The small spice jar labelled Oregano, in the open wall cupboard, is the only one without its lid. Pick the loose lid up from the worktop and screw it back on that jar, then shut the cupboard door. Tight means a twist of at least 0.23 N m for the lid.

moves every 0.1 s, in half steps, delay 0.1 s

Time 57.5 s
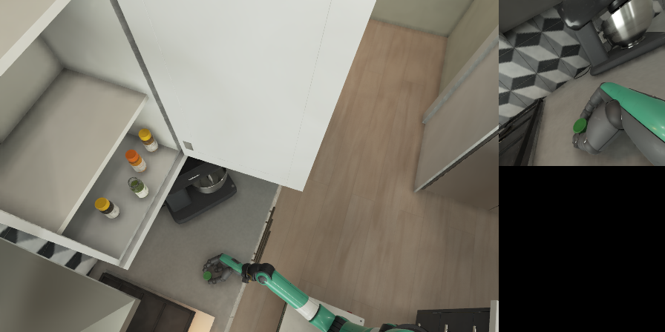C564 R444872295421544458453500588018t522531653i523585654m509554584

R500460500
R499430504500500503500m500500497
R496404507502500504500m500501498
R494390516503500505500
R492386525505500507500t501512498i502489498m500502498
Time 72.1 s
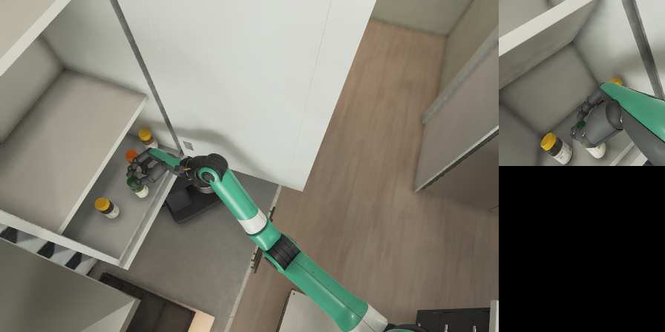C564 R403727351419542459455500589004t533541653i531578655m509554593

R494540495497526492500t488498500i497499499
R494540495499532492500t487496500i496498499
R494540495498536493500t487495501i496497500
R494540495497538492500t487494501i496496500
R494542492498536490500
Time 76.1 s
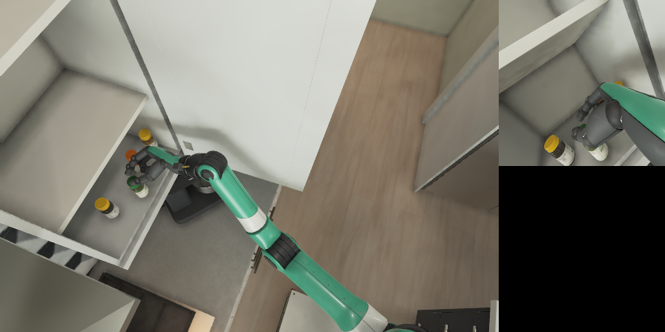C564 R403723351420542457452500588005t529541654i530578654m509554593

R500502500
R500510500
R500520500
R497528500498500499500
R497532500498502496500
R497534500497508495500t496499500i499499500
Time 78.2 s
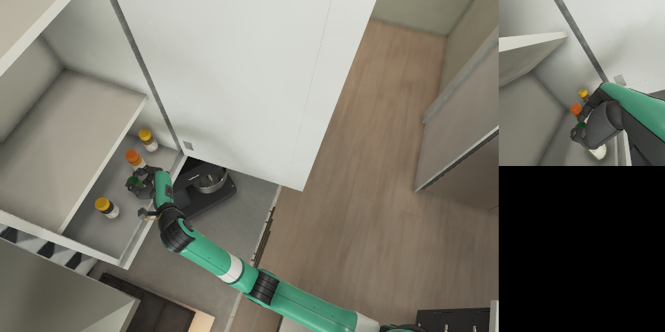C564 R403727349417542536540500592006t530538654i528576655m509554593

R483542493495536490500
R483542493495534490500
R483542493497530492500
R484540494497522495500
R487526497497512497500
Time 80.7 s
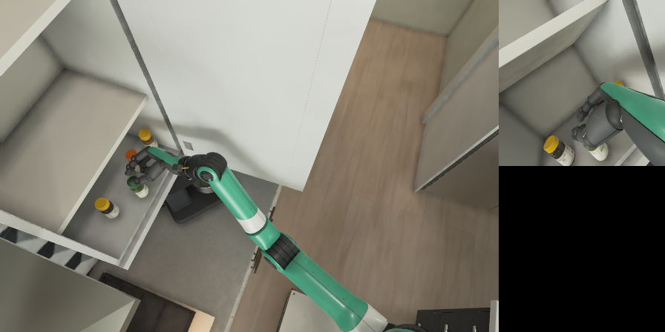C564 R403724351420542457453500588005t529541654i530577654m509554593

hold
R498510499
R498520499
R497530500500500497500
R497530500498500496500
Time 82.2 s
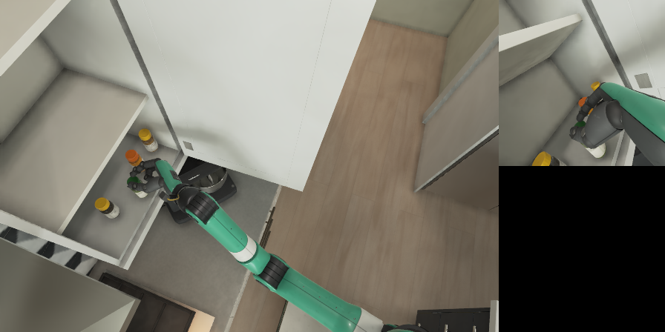C564 R403727350409542500500501600005t533540653i530577655m509554593

R483570493493536486500
R481570494493538486500
R480570493493538486500
R478570494493538486500
R478570494493538486500
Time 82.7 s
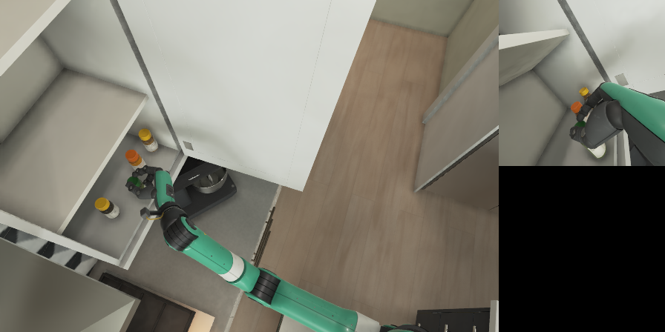C564 R403727349415542533536500593005t533540653i530577655m509554593

R477570496493538486500
R477570496492538488500
R479570497492538488500t492501501i499501499
R479570500492532488500t488502501i498502499
R482568503492524488500i497503499
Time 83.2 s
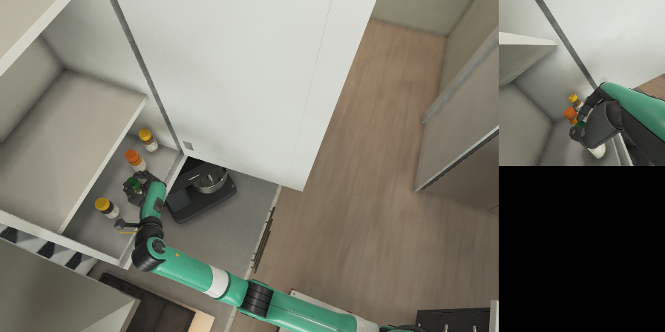C564 R402728347430543558564499577004t535542653i532579654m509554593

R486566507494514489500t485499501i496501499
R489566509492508491500t484495501i496498500
Rt482492500i496495500
hold
R491564508
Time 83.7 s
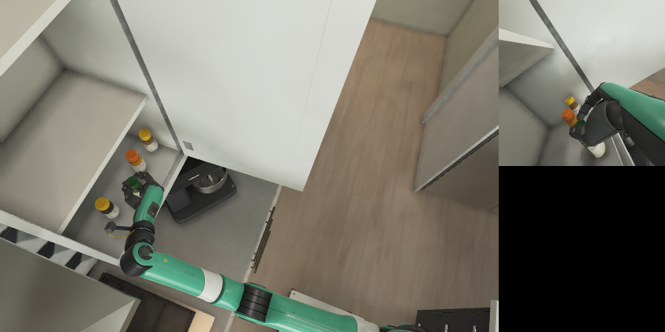C564 R402728347434543562568498573005t534541653i531578654m509554593

R490550505492502493500
R492534503493500496500
R494522500494500498500
R497510500496502499500
R498502499498502499500t496502501i502501501
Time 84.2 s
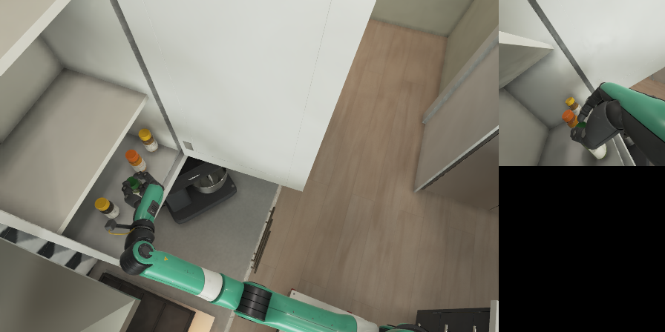C564 R402727348434542562568500573006t530539654i528576654m509554593

R500492500500500500500t497504500i504503501
R500484500t498506500i504504501
R500476500t501505499i501501500
R501482498t502500500i499499500
Rt502498500
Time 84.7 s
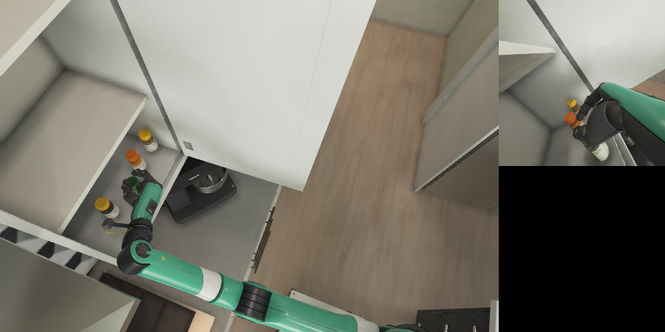C564 R402723348434542562569500573002t527544654i532579655m509554593

Rt501497500
Ri499499499
R503498500t493495500i495501500
R512498492500494500500t493490499i495507500
R523498483502488501500t494485499i495513500
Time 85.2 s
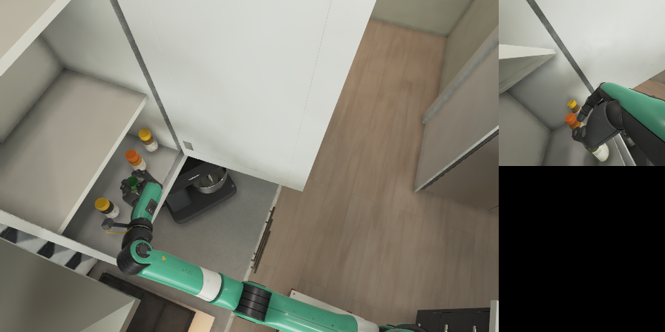C564 R402722347434542562568500573007t525539654i528578655m509554593

R535500475503480503500t498483500i495516500
R546504472506474502500t499482500i496517500
R550508480511470502500t500482500i498518500
R546514490516468503500t500482500i499518500
R542516494519468503500t500481500i500518500
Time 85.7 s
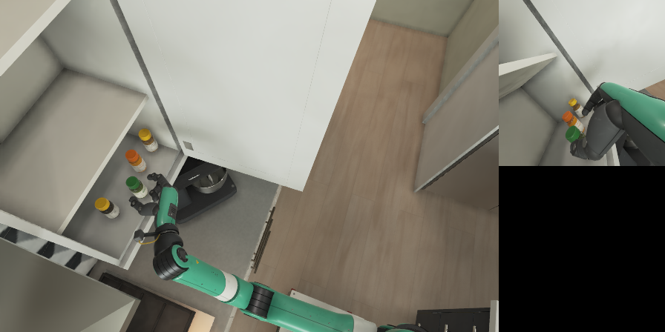C564 R414724340419536545547495588049t521511653i522606655m509554593

R542516497519468503500t500487500
R541516499519468503500
R541516499517468505500
R541516499517468505500
R541516499519468503500
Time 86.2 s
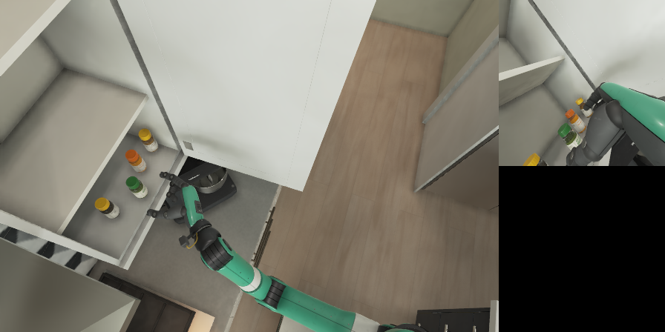C564 R425728338407527525519479596068t521498653i522618655m509554593

R548524500520470502500
R559536499521472503500
R569552500523476501500
R577564501524480500500
R581568499526482501500
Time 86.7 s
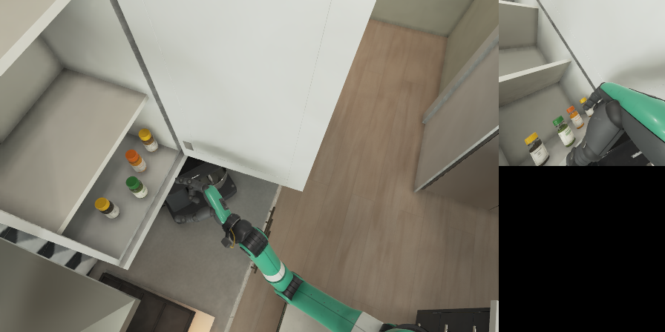C564 R442739336403524508497459591068t521498653i522618655m509554593

R582570500526482501500
R581570502524482500500
R581570502524484500500
R579570501524484500500
R579570501524484500500
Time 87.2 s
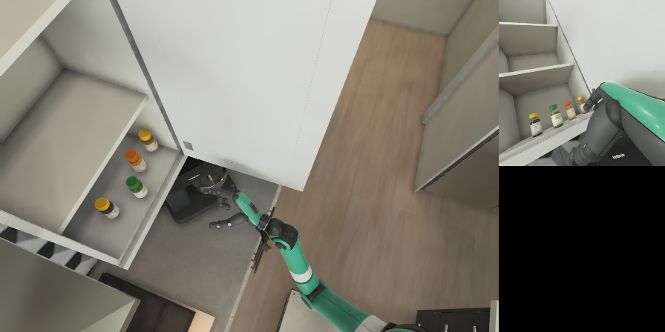C564 R464758335403523499485438577068t521498653i522618655m509554593

R581570502525484498500
R581570502525482498500
R581572502524482500500
R580570503524484500500
R579562516523484499500
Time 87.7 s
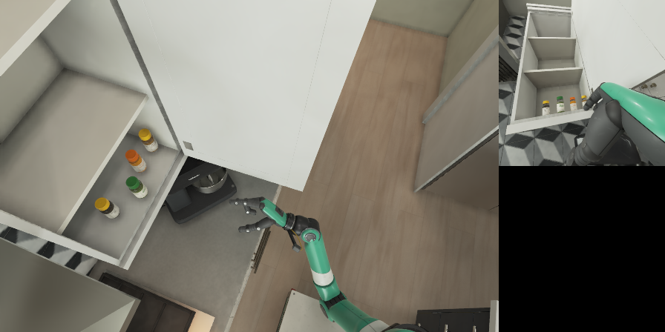C564 R486776334403525492475421556068t521498653i522618655m509554593

R579554535518484500500
R570536559511486499500
R558516583504488498500
R553504597501490498500
R552500599498492499500
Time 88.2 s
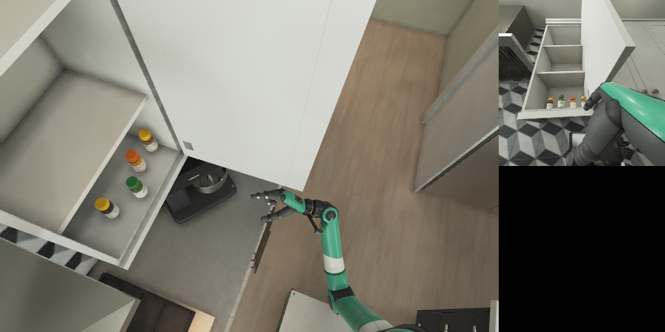C564 R505784351405525483470416545068t521498653i522618655m509554593

R550500595498494499500
R550498592498494499500
R543474572500496500500
R534442543500498500500
R519420509
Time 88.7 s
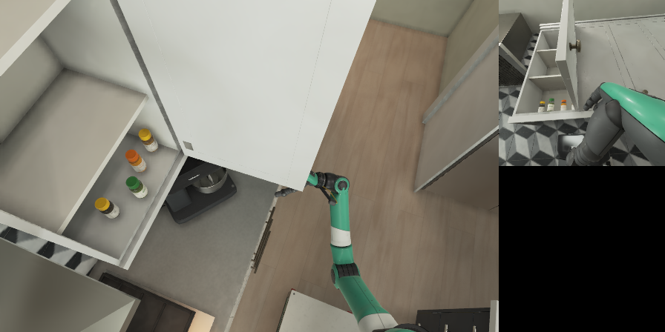C564 R517778371406525478467416544068t521498653i522618655m509554593

R506412484500500497500
R497426476
R499448483
R501474490
hold
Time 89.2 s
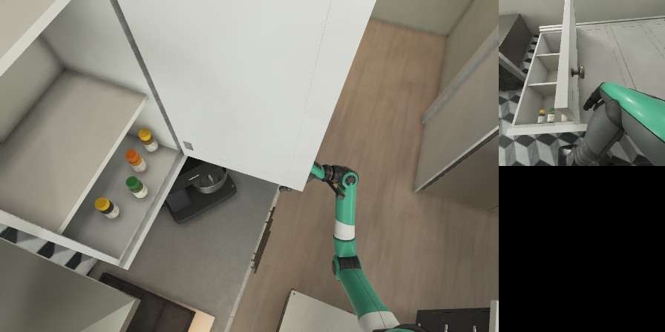C564 R518762368406527477466417544068t521498653i522618655m509554593

hold
R497500492
R492500479
R486500464
R481500452
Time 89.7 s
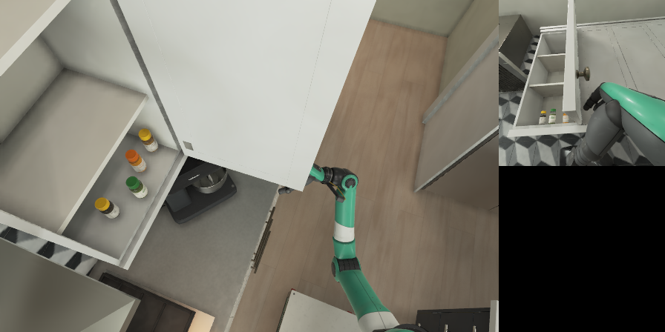C564 R516761363406526478466417544068t521498653i522618655m509554593

R475498435502502501500
R465498419502502501500
R456500414500502500500
R452500415500502500500i501499500
R447500418500502500500
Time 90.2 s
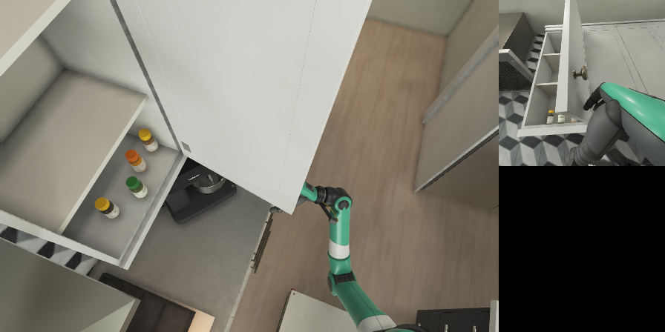C564 R506761343405526481468417545068t521498653i522618655m509554593

R443500423500502500500
R437500426502502501500
R433498431502502501500
R428498437500504500500
R424500441
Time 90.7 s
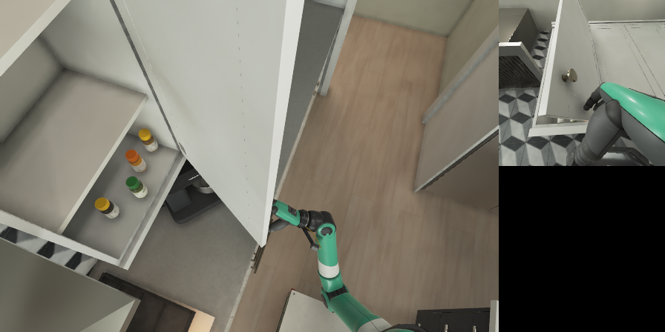C564 R488761323405526484470417546068t521498653i521618655m509554593

R420500446500502500500
R418500451500504500500
R416500456
R414500462502504501500
R410500469
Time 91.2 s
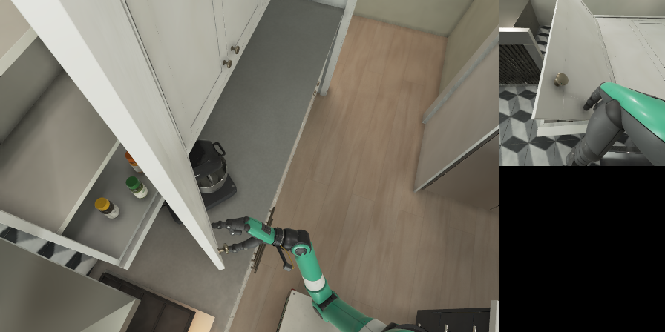C564 R465761310404526487471416547068t521498653i521618655m509554593

R406500473500504500500
R405500481
R404500488500504500500
R405500496500506500500
R404500500
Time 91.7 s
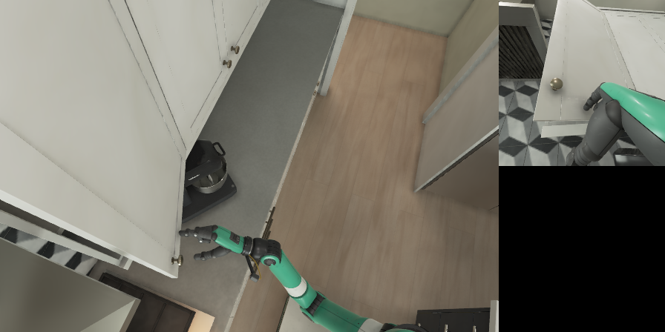C564 R439761306404526490473416548068t521498653i521618655m509554593

R406500507500504500500
R410500511
R427500513500504500500
R444500515
R463498512500504500500
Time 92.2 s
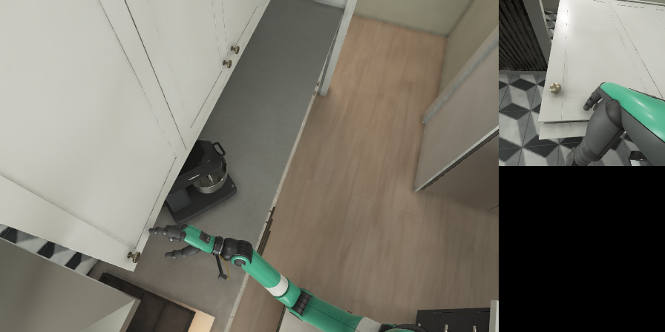C564 R417761308404526493474416548068t521498653i521618655m509554593

R474500512
R479498508
R483500507
R489502504i500501500
Ri500503499
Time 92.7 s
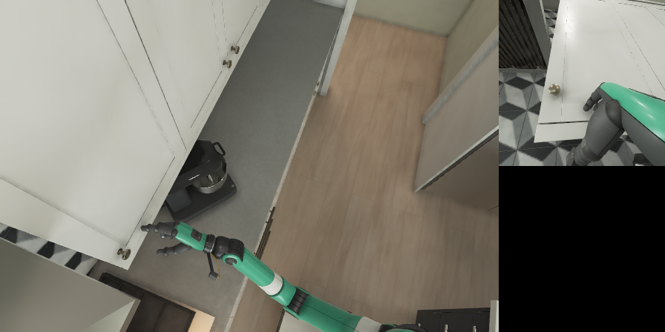C564 R413760310403525494476416549066t521498653i521614655m509554593

Ri500505499
Ri500506499
R494506500
R505510497i500507499
R521514492
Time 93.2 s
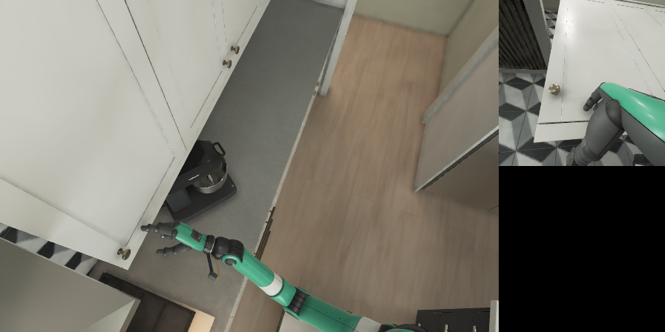C564 R413761310403524495476416549068t521498653i521617655m509554593

R544520483i500501500
R560524478i500498500
R551522481i500497501
R536516486
R519508493i500499500
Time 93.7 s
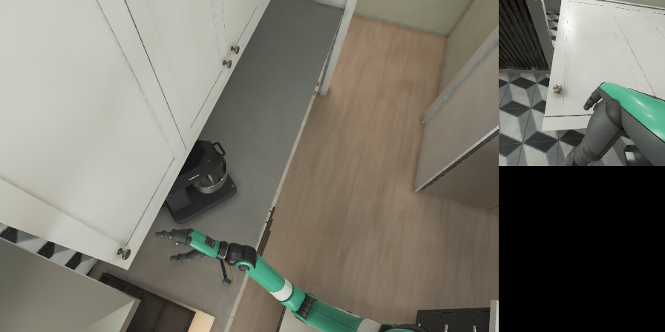C564 R424767305404526494475417549069t521498653i521619655m509554593

hold
hold
hold
hold
hold
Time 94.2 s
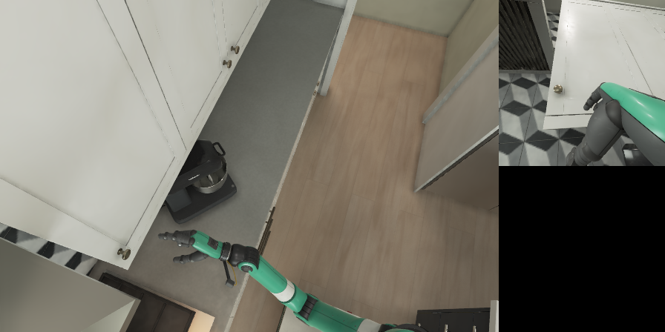C564 R426767305404526494475417549068t521498653i522618654m509554593

hold
hold
hold
hold
hold
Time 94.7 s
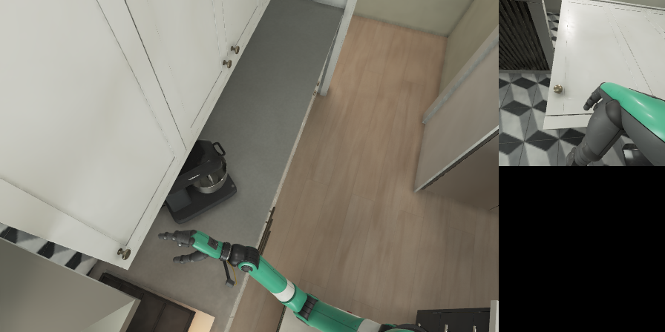C564 R426767305404526494475417549068t521498653i522618654m509554593

done
